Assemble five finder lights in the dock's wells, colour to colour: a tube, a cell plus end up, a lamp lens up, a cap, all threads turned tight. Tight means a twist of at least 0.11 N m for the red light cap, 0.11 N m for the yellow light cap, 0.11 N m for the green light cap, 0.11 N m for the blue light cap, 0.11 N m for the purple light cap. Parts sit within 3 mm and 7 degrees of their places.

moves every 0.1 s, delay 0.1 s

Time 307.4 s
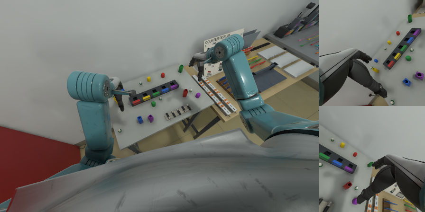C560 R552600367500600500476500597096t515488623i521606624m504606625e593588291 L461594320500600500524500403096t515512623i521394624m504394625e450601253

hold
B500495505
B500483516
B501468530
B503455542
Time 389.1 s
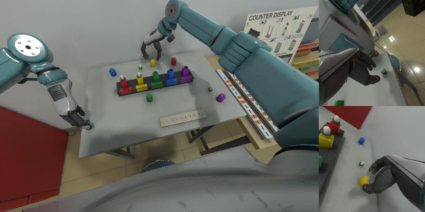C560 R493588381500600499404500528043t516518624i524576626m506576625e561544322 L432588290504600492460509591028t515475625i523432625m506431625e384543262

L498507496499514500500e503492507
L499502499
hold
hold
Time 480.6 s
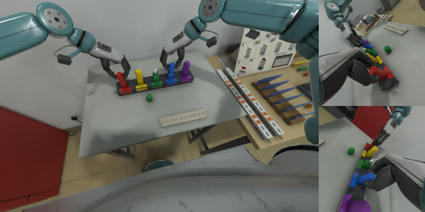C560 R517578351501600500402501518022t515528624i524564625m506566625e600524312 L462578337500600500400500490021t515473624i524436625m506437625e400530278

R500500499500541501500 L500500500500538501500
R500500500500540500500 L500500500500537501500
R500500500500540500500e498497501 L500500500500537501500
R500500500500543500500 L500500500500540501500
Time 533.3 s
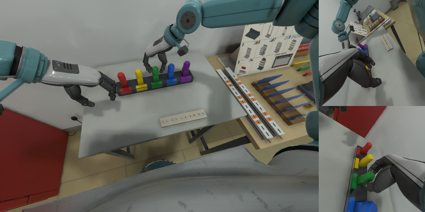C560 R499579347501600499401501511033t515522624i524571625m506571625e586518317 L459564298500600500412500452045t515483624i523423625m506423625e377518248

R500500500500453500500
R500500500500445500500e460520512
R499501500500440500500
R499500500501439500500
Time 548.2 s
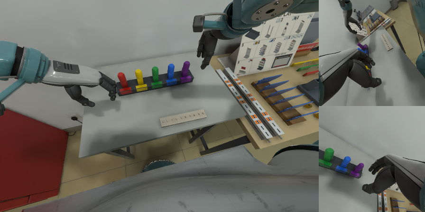C560 R540556333500600500510500599045t515516625i524577625m507577626e610503298 L458565298500600500412500452045t515483624i523423625m506423625e377518248

done
